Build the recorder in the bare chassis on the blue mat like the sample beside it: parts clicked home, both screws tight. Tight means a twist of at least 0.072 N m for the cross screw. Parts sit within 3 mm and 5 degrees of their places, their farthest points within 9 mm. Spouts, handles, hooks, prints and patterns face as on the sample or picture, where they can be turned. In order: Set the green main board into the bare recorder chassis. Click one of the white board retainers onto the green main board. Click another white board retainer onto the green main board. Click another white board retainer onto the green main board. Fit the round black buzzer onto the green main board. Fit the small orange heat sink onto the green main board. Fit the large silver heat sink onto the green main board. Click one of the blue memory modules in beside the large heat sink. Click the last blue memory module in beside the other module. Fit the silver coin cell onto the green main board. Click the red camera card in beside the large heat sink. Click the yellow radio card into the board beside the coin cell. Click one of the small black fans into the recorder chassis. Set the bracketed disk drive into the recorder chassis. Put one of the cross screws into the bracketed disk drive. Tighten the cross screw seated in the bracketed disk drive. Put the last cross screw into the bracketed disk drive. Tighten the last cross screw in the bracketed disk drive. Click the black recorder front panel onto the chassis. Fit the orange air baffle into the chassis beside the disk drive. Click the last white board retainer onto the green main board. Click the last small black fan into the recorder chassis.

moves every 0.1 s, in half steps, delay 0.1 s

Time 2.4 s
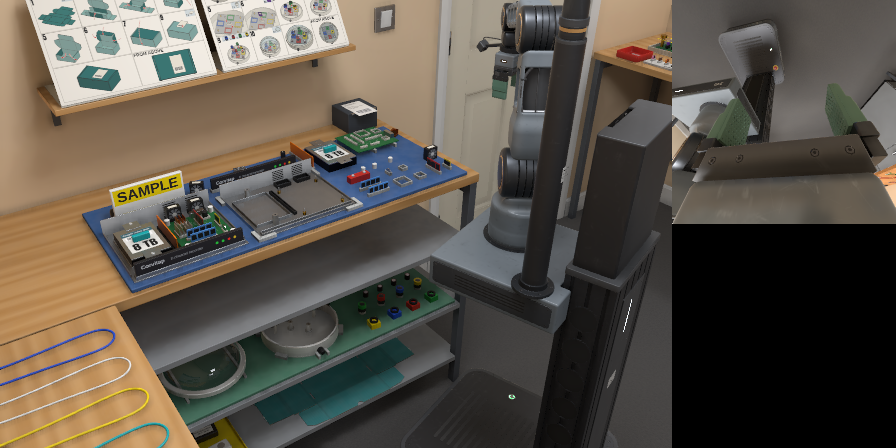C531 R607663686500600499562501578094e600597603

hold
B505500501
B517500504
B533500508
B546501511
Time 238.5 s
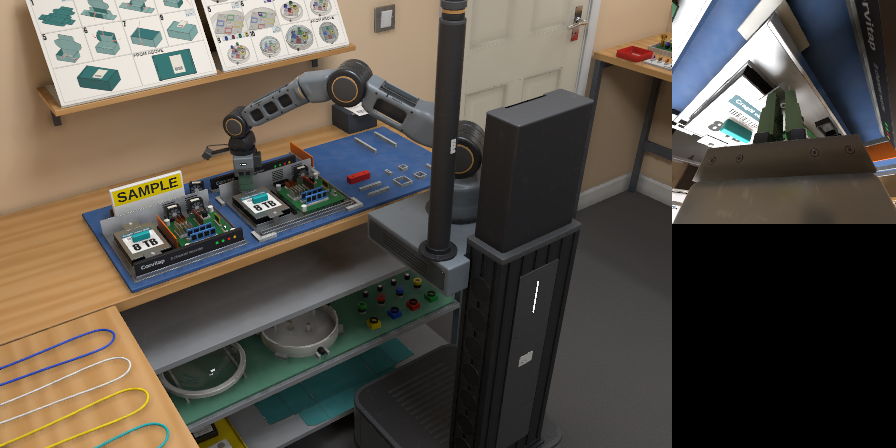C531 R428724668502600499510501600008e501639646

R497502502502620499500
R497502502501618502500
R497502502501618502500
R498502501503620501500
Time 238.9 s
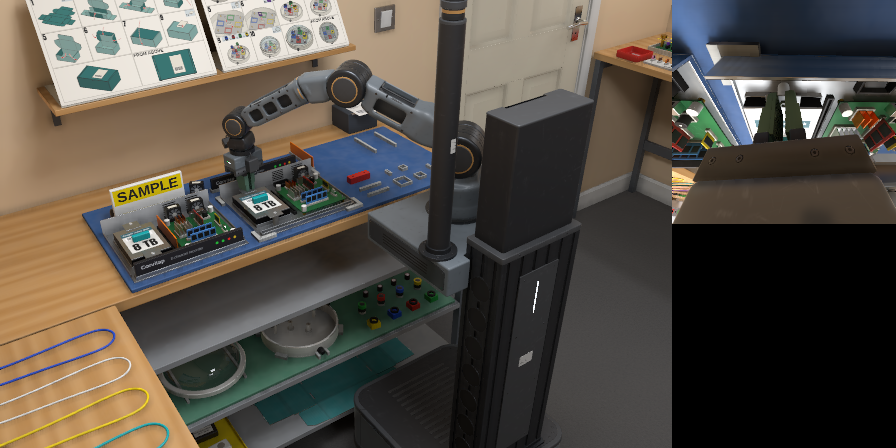C531 R428724668501600499584499554008e501639646

R499502503502620499500
R499502503500618500500
R499502503501618502500
R499502503503620501500
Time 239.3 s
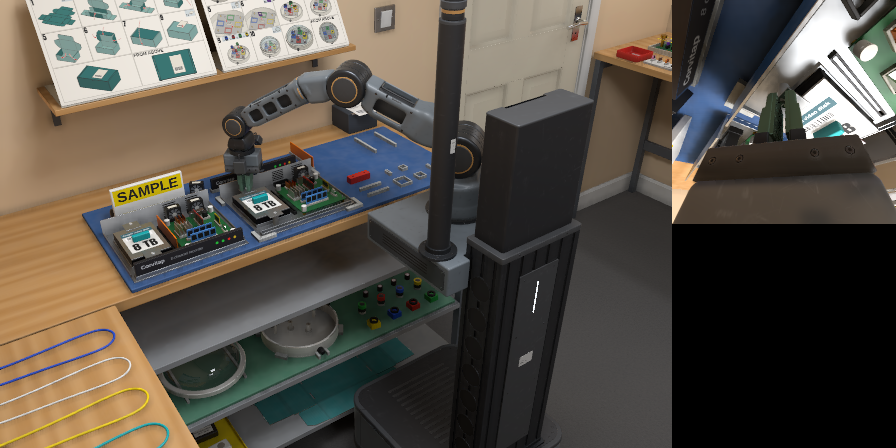C531 R428724668502600499595498468008e501639646

R499502503502620499500
R499502503500618500500
R501502502500618500500
R501502502500602500505
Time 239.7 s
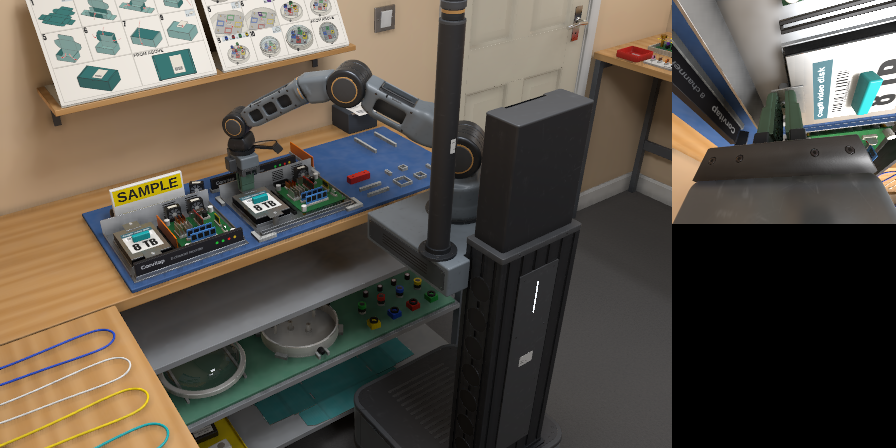C531 R427724668501600499534499406008e501639646

R501500502500520500500
R501500502500430500500
R501500502500388500500
R500502500500380500500
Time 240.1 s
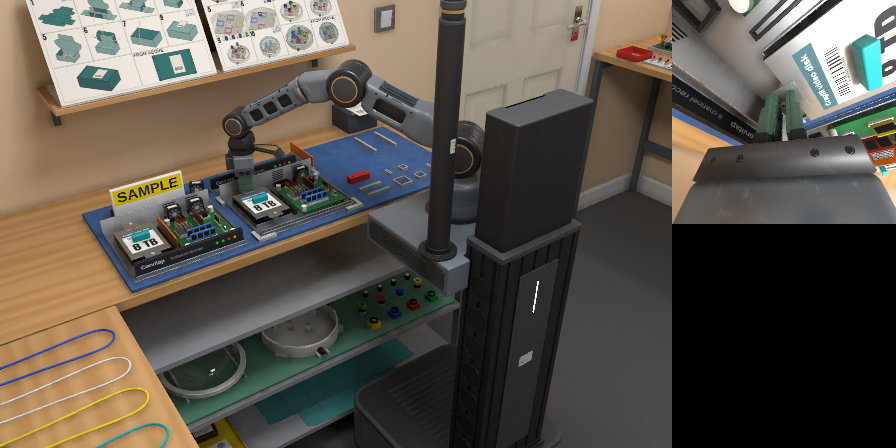C531 R428724669502600499539499408013e501639646

R500500500500380500500
R500500500500380500500
R500500500498382501500
R500500500498382501500
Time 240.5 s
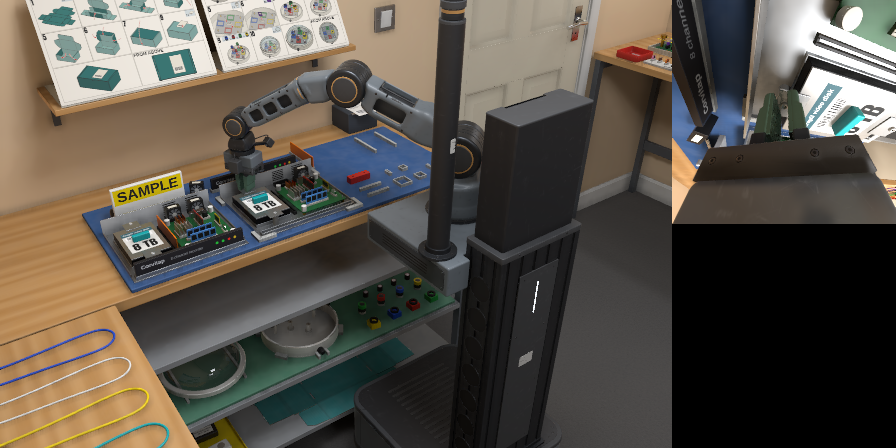C531 R428724669502600500596498473013e501639646

R500500500500382500500
R500500500500382500500
R500500500500380500500
R500500500500380500500
